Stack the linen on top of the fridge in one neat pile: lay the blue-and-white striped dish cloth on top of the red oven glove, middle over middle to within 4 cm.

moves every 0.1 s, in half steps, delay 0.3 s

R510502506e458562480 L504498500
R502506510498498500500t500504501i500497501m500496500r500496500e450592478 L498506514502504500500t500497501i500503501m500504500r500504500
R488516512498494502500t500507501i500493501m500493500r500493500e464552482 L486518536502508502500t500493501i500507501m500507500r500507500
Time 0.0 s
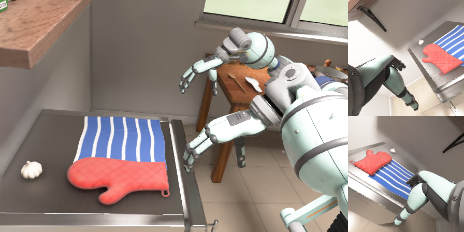C531 R539603470501600499401501489096t515488623i521606624m504606625r487607622e630586516 L537589360499600500599501511096t515512623i521394624m504394625r487393622e583565287

R476522520500492502500t500510501i500490501m500490500r500490500e470526486 L477532558504514502500t500490501i500510501m500510500r500510500
R466528520498488502500t500510500i500489500m500489500r500490500e462532482 L471540574506520502500t500489500i500511500m500511500r500511500
R458530522498486504500t500511500i500490500m500489500r500489500e454542476 L467546584508522504500t500489500i500510500m500511500r500511500
R454530522500484504500t500511500i500490500m500489500r500489500e446548471 L465548588508522504500t500489500i500510500m500511500r500511500
R452530520500484504500t500511500i500490500m500489500r500489500 L465548590508524504500t500489500i500510500m500511500r500511500
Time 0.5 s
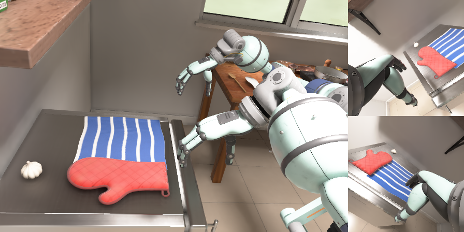C531 R535606473500600500401500484086t515496624i521597626m504598625r488598622e627592514 L533594369499600503600501503086t515504624i521403626m504402625r488402622e581568291

R454530520498486504500t500506500i500489500m500489500r500489500 L465548590508524504500t500489500i500511500m500511500r500511500
R454530520498486504500t500505500i500495500m500495500r500495500 L465548588508522504500t500488500i500505500m500503500r500505500
R454528522500484504500t500504500i500496500m500496500r500496500 L465548588508522504500t500501500i500501500m500501500r500501500
R456530522500484502500 L465548588508524504500t500501500i500501500m500502500r500502500e497518568
R456530520500486502500i500498500 L465548588508524504500t500494499i500506499r500502500e499496572
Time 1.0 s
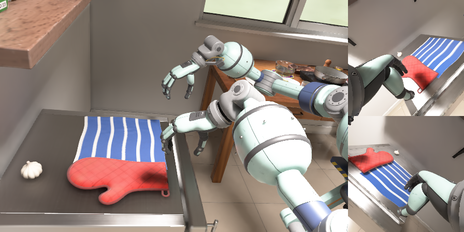C531 R519615479497600498405497468054t515511624i521580626m504580625r488580622e617601509 L522608396498599510598504479050t515485624i521420626m504420625r488420622e576579310

R458530518500488502500t500511499i500493499m500496499 L465546584508522506500t501478496i500513498m500507499
R462532516500488502500t499500500i500499500m500499500 L467548584508522506500t500499500i500501500m500501500e509530590
R464544516500488502500t500499500i500501500 L471562574508520504500i500496501e513538592
R462564516500488500500t500496500 L477574558506516502500
R470574510502490498500t500499500m500501500 L486578536504510500500
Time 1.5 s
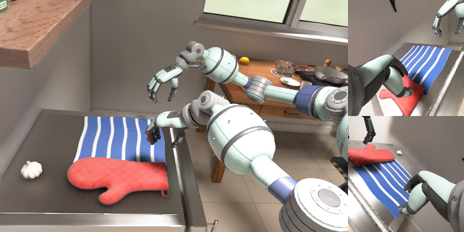C531 R507623484497600497410496456043t515518624i521575625m504577625r488579622e608605503 L513620418498599516592508461033t516474623i521428624m504423625r488421622e576580325

R486568504504494498500 L494570514502504498500
R498556500504498498500 L502556498t500501500
R504542500502500498500 L506540496498500500500
R504524500 L508522498
R504508500500500500500 L508506498
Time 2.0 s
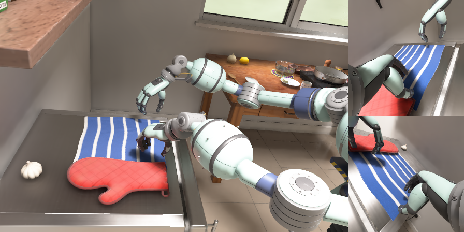C531 R499641486499600499415498448048t515516624i521578625m504578625r488579622e600611495 L507641430501598520587509452047t515484624i521422626m504422625r488421622e580592343

R504500500
hold
hold
hold
hold
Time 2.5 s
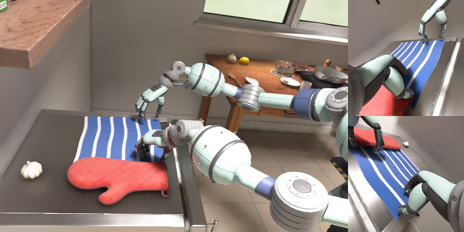C531 R499645486500600499415499448048t515516624i521578625m504578625r488579622e600612495 L507644430501598519587508452047t515484624i521422626m504422625r488421622e581594344

R508496500 L510494498
hold
hold
hold
R504502500 L508500498
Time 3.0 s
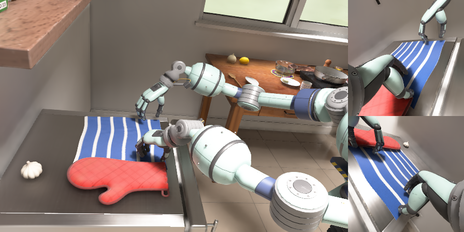C531 R499644486500600499415499448048t515516624i521578625m504578625r488579622e600612495 L507644430501598519587508452047t515484624i521422626m504422625r488421622e581594344

R502510500 L508506498500500498500
R502516500 L508514498
R502516500 L508516500500500498500
R504514500 L508512500
R504510500 L510506500
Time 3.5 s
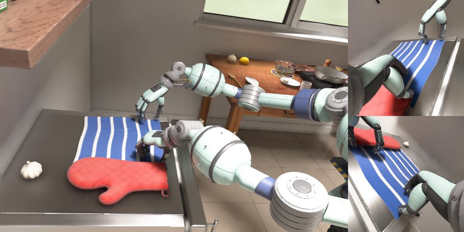C531 R499646486500600499415499448048t515516624i521578625m504578625r488579622e600612495 L507645430502598519587508452047t515484624i521422626m504422625r488421622e581594344

R504506500 L510506496
R504506502 L510504496
R504508502
R502506500
R504504500
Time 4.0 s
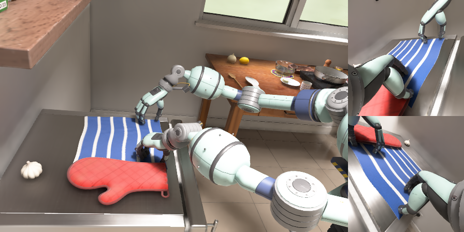C531 R499649486500600499415499448048t515516624i521578625m504578625r488579622e600614494 L507648430503598519587507451047t515484624i521422626m504422625r488421622e582595346

Lt501501501
Lt501502501
hold
hold
hold
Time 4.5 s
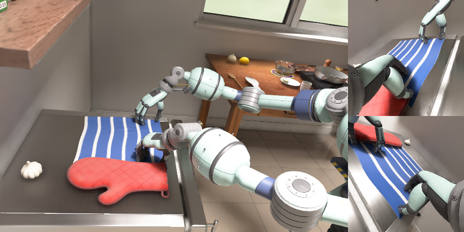C531 R499650486500600499415499448047t515516624i521578625m504578625r488579622e601614494 L507647430503598519587507451047t515484624i521422626m504422625r488421622e582595346

R502504500
R502506500
R504508500 L508502498t500503500
hold
L508504498
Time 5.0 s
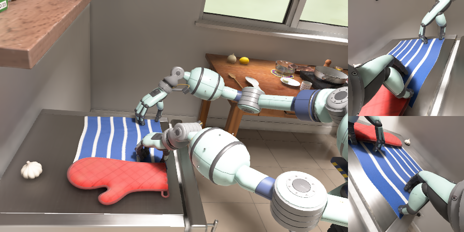C531 R499650486499600499415499448048t515515624i521578625m504578625r488579622e600614494 L507647430503598519587507451046t515483625i521422626m504422625r488421622e582595346

hold
Lt501503500
hold
L508504496502500498500
Rt501500501 L508504496504500494500
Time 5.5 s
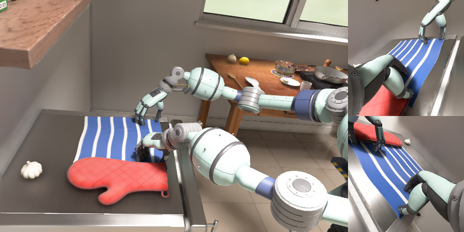C531 R499650486500600500415499448048t515515624i521578625m504578625r488579622e600614494 L507647430503598519587507451047t515484624i521422626m504422625r488421622e582595347

L510504496506500494500
L510504496504500496500
hold
hold
Lt500503501e504486516
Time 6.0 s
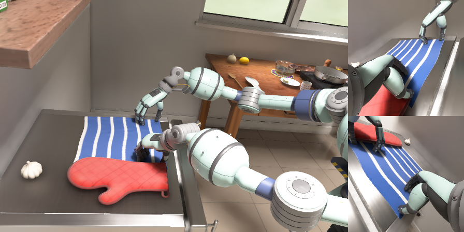C531 R499650486500600500415499448048t515515625i521578625m504578625r488579622e600614494 L507648430507597522587505451047t516485624i521422626m504422625r488421622e582596347

Rt500503500i500497500m500497500r500497500 Lt499499500i500503500m500503500r500503500
Rt500505500i500495500m500495500r500495500 L508504498500498502500t500496500i500506500m500505500r500505500
Rr500495500 L510504498498500504500m500505500r500505500
Rt500505500i500495500m500495500r500495500 Lt500495500i500506500m500505500r500505500
Rt500506499i500495500m500495500r500495500 L508504498498500504500i500506500m500505500r500505500
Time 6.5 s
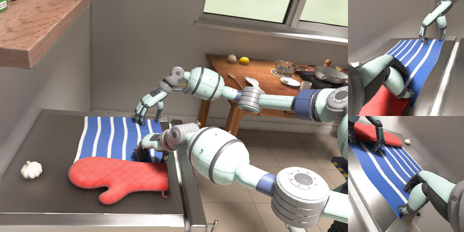C531 R499650486500600500415500448046t515516625i521576625m504577625r488578622e600614494 L507648430507597522587505452046t515485624i521423626m504423625r488422622e582593347

Ri500495500m500495500r500495500 L508504498498498504500t500496500i500506500m500505500r500505500
Rt501506500i500495500m500495500r500495500 L506504498496498504500t500495500i500506500m500505500r500505500
Ri500495500m500495500r500495500 Lt500495500i500506500m500505500r500505500
Rt501504500i500495500m500495500r500495500 L508504498498500504500t499495500i500506500m500505500r500505500
Rt501506500i500495500m500495500r500495500 L508504496498500506500t499495500i500506500m500505500r500505500
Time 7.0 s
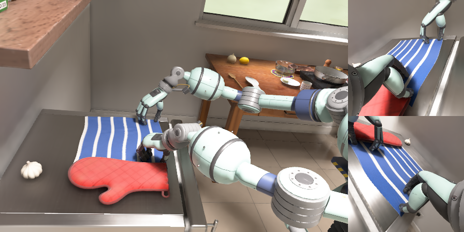C531 R499650486500600500415500448033t514521624i521569625m504569625r488570622e600614494 L507648430504598519587506452035t515482624i521433626m504431625r488431622e581592346

Ri500495500m500495500r500495500 L506504496496500506500t500495500i500506500m500505500r500505500
Rt500505500i500495500m500495500r500495500 L506504498t499494500i500506500m500505500r500505500
Rt500506500i500494500m500495500r500495500 L506504498498500504500t499495500i500507500m500505500r500505500
Rt500506500i500494500m500495500r500495500 L508506498498500506500t499494500i500507500m500505500r500505500
Rt500506500i500494500m500495500r500495500 L506504498496500506500t500494500i500507499m500505500r500505500
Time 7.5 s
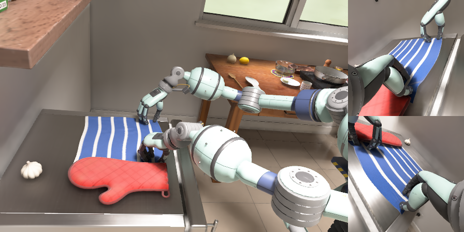C531 R499650486500600500415499448021t515526625i521562626m504561625r488562622e600614494 L507648430501599517587507452021t516476624i521442626m504439625r488438622e581592346

Rt500506500i500493500m500495500r500495500 L506504498496498506500t500494500i500507498m500505500r500505500
Rt500506500i500493499m500495500r500494500 L506506498498498506500t499495500m500505500r500505500
R504510502t500506500i500492498m500495500r500494500 L506504496498500506500t500495500m500505500r500505500
Rt500506500m500495500r500494500 L506504496t499495500m500505500r500505500
Rt500507500i500496499m500495500r500495500 Lt499495500m500505500r500505500
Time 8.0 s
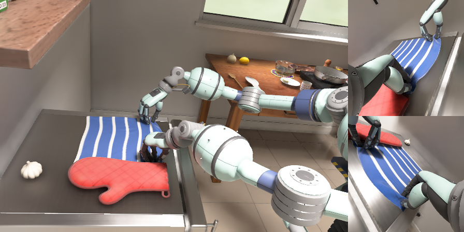C531 R499650486499600499415499448004t515534625i521553626m504553625r488554622e600614494 L507648430496599514587510452002t516467624i521453625m504447625r488446622e581591346

Rt500505499i500498499m500498499 Lt499494500
Rt502517494i499491496m500495497 Lt500494498m500502499
Rt504533484i497481491m501490494 Lt502477491i498513495m500507496
Rt507546473i496474486m501486492 Lt504463481i497522489m501511493
Ri496475486 Lt506458475i497527485m502513492
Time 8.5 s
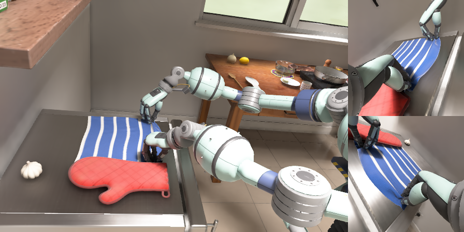C531 R499650486499600499415499448000t515536626i522549625m504549625r488547622e600614494 L507648430495599514587512452000t515464625i521450625m504452626r487452622e581591346

Rt506545474 L506504496t507460476
hold
hold
Lt507461477
R502504498
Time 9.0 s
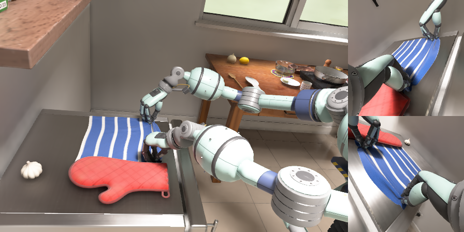C531 R499650486499600499415499448000t515538625i522549625m505548625r488547622e600614494 L507648431494599514587512452000t514459624i521453625m503453625r488453622e581591346

R498492494498500504500 L506502496500500502500
R492474488496500508500
R486452482494500510500 L506498498502500504500e506520506
R482432474490498512500 L506496498502498504500e508524506
R476416468488498516500 L506492498502500506500i497523487m502511494
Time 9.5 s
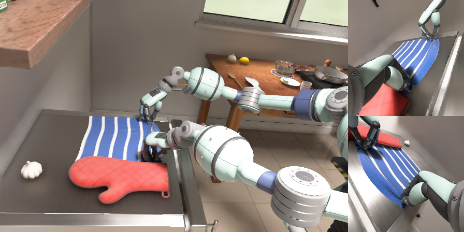C531 R498648485497600498415496448000t515538625i522550625m505548625r488547622e600614494 L507648431493599514587513452000t514459623i521453625m503453625r488453622e581591345

R474410466488498520500 L506488500504500506500t508467479
R474408462488498520500 L506482502506502508500t508467479
R474410460486500520500 L506478504504504510500m502512493
R472410458486500520500 L504476506504504510500
R474412456486498522500 L504472508506506512500
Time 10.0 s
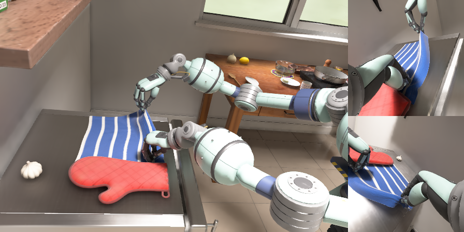C531 R489626476482598488418479448000t515538625i522549625m505548625r488547622e595610492 L506646431488598518586519452000t513454622i521454624m504454625r488453622e580593342

R474412456486498522500 L504466508508508514500
R478410460484498522500 L504456508508508514500
R486404472482498524500 L504442508508510516500
R494400486482498526500 L504428508508512518500
R502398498482498526500 L504414506510514520500t504490496i499506497m501500498r500496500e494478484
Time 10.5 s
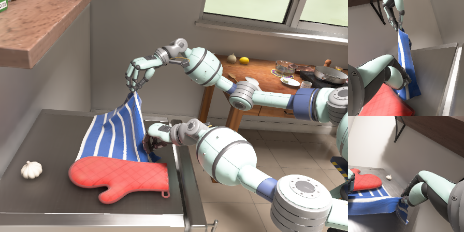C531 R480602464464590476425456451000t515538625i522549625m505548625r488547622e588606486 L505637434478594525580532449000t513454622i521454624m504454625r488453622e579591339

R508402504482498526500 L502406502512512520500t503494497i500503499m500499499e494474482
R508414506486500522500 L498400494514508520500t502496498i500502499m500498500e494474480
R510428508488500518500 L494400488512506522500t502491495i499507497m499501499e496468478
R514444512488500516500 L492402482512502522500t500500499i500502499m499499500e496468478
R520462516490500514500 L490406472512498520500t500503500i500498501m499498501
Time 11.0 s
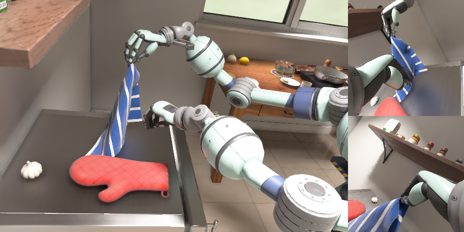C531 R478575463445575463438433458000t515539625i522549625m505548625r488547622e585602485 L504613435464586537567551446000t514454622i523451625m504452625r488449622e577584331

R524484520494500510500 L490410458510492520500i501497501m500497501
R530504520496500506500 L487416446510488520500t500502500e500482460
R534518522 L487422438510486518500e500472460
R534524522498500502500 L487428440510484516500e502482464
R528524518 L492448454508488512500m500501500
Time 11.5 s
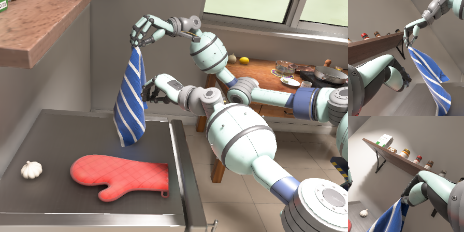C531 R483567467437566458446424463000t515539625i522549625m505548625r488547622e588605487 L499587426447573544557569455000t512458622i523452625m503449626r488449622e576577320

R520514514 L494462470504492510500t501499500i500498501
R512508506 L498484484m501501500
hold
Lt502488496i499506498m501504498
Lt502489497i499506498
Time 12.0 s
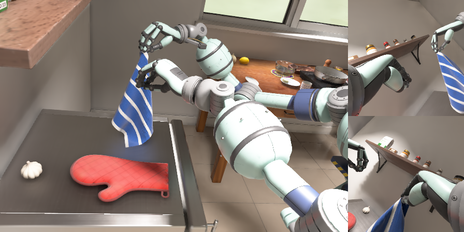C531 R488572470437565457447424463000t515539625i522549625m505548625r488547622e594610490 L495574415436564542553577465000t512459622i523451625m503449626r488449622e576574313

Lt501499500i500501500m500502499
Lt501502500i499499500m500501499
L506500502t501502500
Lt501500500i500499500
Lm501501500
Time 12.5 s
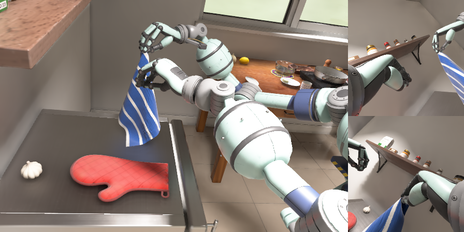C531 R488572470437565457447424463000t515539625i522549625m505548625r488547622e594610490 L495574415436564542553577465000t513457622i523451625m503449626r488449622e576574313

L504500500
hold
Lm500502499
hold
hold
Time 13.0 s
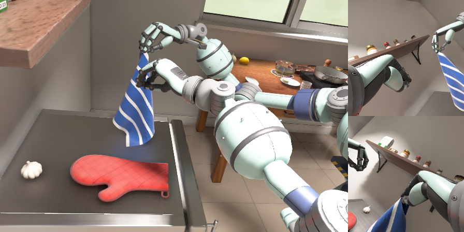C531 R488572470437565457447424463000t515539625i522549625m505548625r488547622e594610490 L495574416436564542553577465000t512459622i522453625m504449626r488449622e576574313

hold
hold
hold
hold
hold
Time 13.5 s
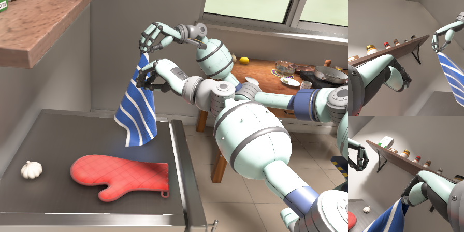C531 R488572470437565457447424463000t515539625i522549625m505548625r488547622e594610490 L495574416436564542553577465000t512459622i522453625m504450626r488449622e576574313

hold
hold
hold
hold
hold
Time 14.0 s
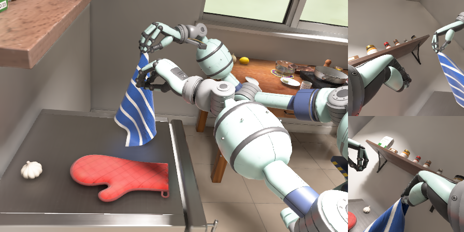C531 R488572470437565457447424463000t515539625i522549625m505548625r488547622e594610490 L495574416436564542553577465000t512459622i522453625m504450626r488449622e576574313

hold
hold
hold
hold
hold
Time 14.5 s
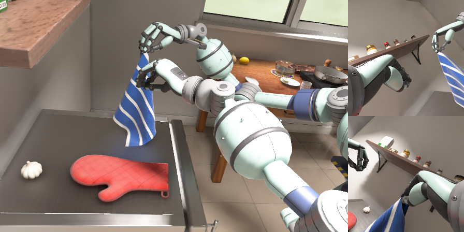C531 R488572470437565457447424463000t515539625i522549625m505548625r488547622e594610490 L495574416436564542553577465000t512459622i522453625m504450626r488449622e576574313

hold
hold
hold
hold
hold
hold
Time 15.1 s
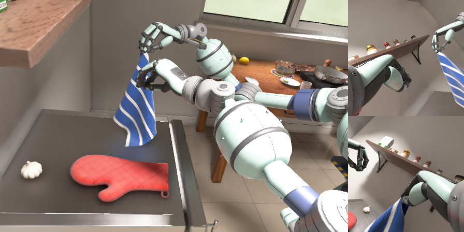C531 R488572470437565457447424463000t515539625i522549625m505548625r488547622e594610490 L495574416436564542553577465000t512459622i522453625m504450626r488449622e576574313

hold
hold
Li501497501
Lt501499499
hold
hold
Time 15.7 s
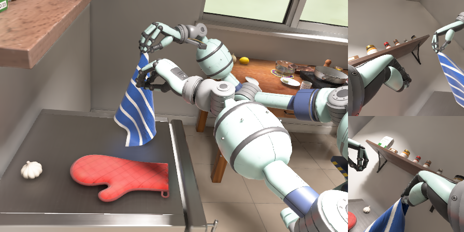C531 R488572470437565457447424463000t515539625i522549625m505548625r488547622e594610490 L495574416436564542553577465000t512459622i522452625m504450626r488449622e576574313

Lt500499500
Li500499500
Lt501499500
R504498500 L508502498t501500500m500500499r500499500
R506492494498504500500 L518512496492498504500t501507501i501491502m500493500r499492501
R506484486498508502500 L530524492482498508500t501518502i501479503m499480502r500482501
R508476480500510502500 L544534488474498510500t501523501i502473502m500478501r500479500
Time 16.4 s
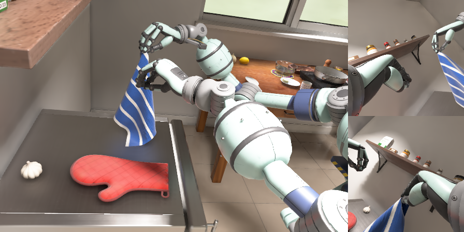C531 R488572470437565457447424463000t515539625i522549625m505548625r488547622e594610490 L495574416436564542553577465000t512459622i522453625m504450625r488449622e576574313

R508470474500512500500 L552542484470496512500i501478500m500486500e502496484
R508468472498514500500e486490494 L556546483468496514500t500509500i499487499m501491499r500491499
R508472470498516502500 L552544486468496514500t501503500i498495499
R508472466500516502500 L548542488466498512500i498499499
R508476460500516500500 L544540490466498512500
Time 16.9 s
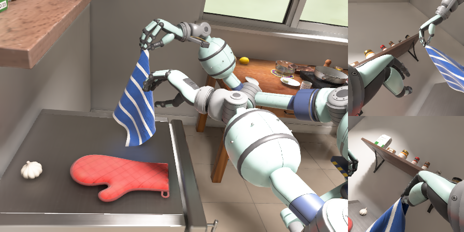C531 R489567465433564462444424468000t515539625i522549625m505548625r488547622e594609491 L505583412429565527547573451038t513481623i524427627m503429626r487427622e576574307

R508478454500518500500 L540536492468496512500t501499501i499501499
R509480446498522500500 L536534494468496512500
R509482440498522500500 L532532496468496514500e498490520
R509484436500524502500 L528530500468496514500e498486524
R507486432500526502500 L524526502468496512500
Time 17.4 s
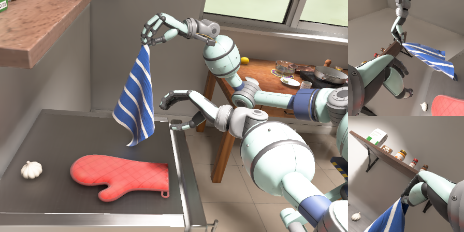C531 R489561455428564474440423478000t515539625i522549625m505548625r488547622e592608489 L516595408420560506540561432042t514482624i521425625m504425626r487425622e577571307

R507488428500526500500 L520524502468496512500
R507490426500526500500 L516522502468496512500
R509490426500526500500 L512520504466496514500
R509492426500526500500 L510518506466496514500
R509492426500528500500 L508514508468496514500e498508530
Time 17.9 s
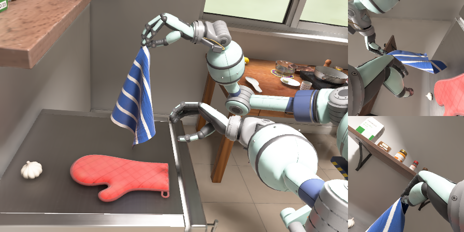C531 R490557437424564491436423493000t515539625i522550625m505548625r488547622e581609475 L521602406413547487536543417041t515482624i521425625m504425626r487425622e577567314

R509494426500528500500 L504512508468498512500e496526524
R507496426500526500500 L500512508468498512500e496532522
R507498424500526500500 L498510510468496514500e498530524
R507498430500526500500 L498508510470496512500e498532522
R507498440500522502500 L498506510474498510500e496540514
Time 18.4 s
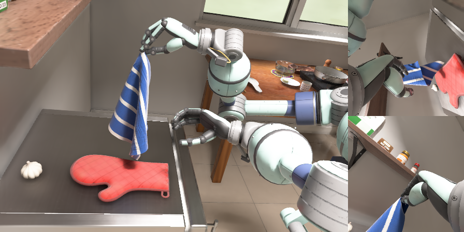C531 R491556419424564508436423507000t515539625i522550626m505548625r488547622e572607458 L522606407409530473534523409041t515482624i521425625m504425626r487425622e577567321

R508496454500518502500 L498502506480498510500e498536508
R508498468500512500500 L502504504486498506500e498530506
R504502478500508498500 L504506504490500504500
hold
Ri496473485
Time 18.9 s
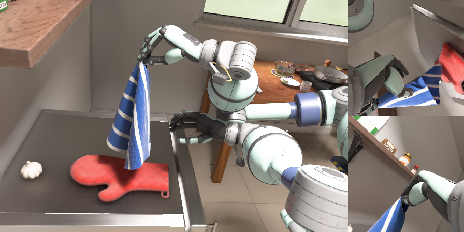C531 R493556401427564525440423521000t515540625i522550626m505548625r488547622e566602437 L521608409407511465536502407041t515482624i521425625m504425626r487425622e576576327

R504498502
hold
L502498500
hold
L502498500
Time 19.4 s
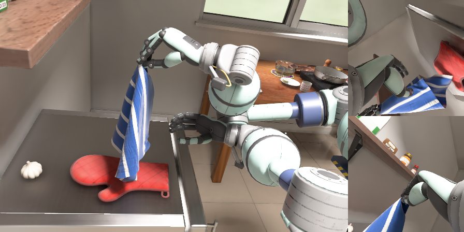C531 R493556400428564527440423523000t515540625i522550626m505548625r488547622e566601436 L521608410407509465536500407041t515482624i521425625m504425626r487425622e576575328

hold
L502498498
hold
L502496500
R504498500
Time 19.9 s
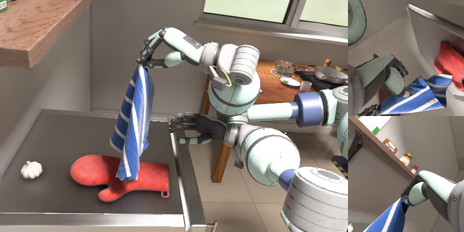C531 R493556400428564527440423523000t515540625i522550626m505548625r488547622e566601436 L520608410407509465535500407041t515482624i521425625m504425626r487425622e576575328

hold
hold
hold
hold
hold
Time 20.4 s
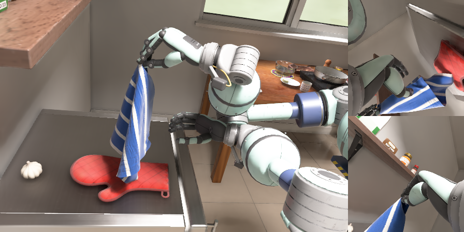C531 R493556400428564527440423523000t515540625i522550626m505548625r488547622e566601436 L520608409407509465536500407041t515482624i521425625m504425626r487425622e576575327

hold
hold
hold
hold
hold
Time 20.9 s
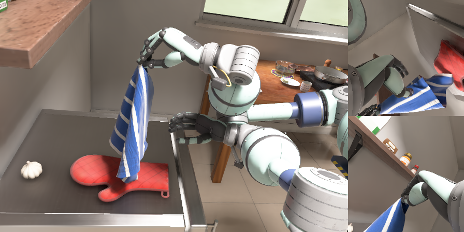C531 R493556400428564527440423523000t515540625i522550626m505548625r488547622e566601436 L520608409407509465536500407041t515482624i521425625m504425626r487425622e576575327

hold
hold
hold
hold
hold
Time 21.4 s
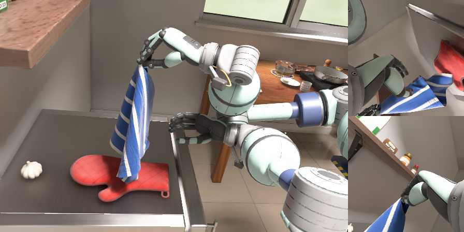C531 R493556400428564527440423523000t515540625i522550626m505548625r488547622e566601436 L520608409407509465536500407041t515482624i521425625m504425626r487425622e576575327

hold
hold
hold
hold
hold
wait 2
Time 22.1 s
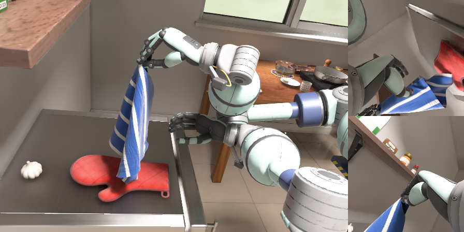C531 R493556400428564527440423523000t515540625i522550626m505548625r488547622e566601436 L520608409407509465536500407041t515482624i521425625m504425626r487425622e576575327

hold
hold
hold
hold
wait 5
L490504502498494504500e498536504
